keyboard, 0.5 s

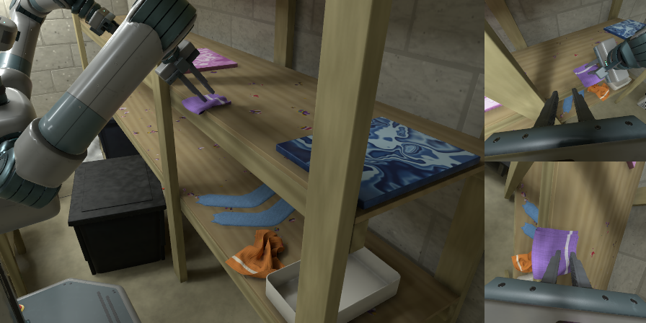R -112 369 1137, 54 78 32, 67 -62 39, 24. L -318 250 1226, 75 64 14, 18 0 -98, 36. Base. Camera 878, 0 47 88, 100 0 0

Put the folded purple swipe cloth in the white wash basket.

R> a60 r17 s35 i9 l15 z28
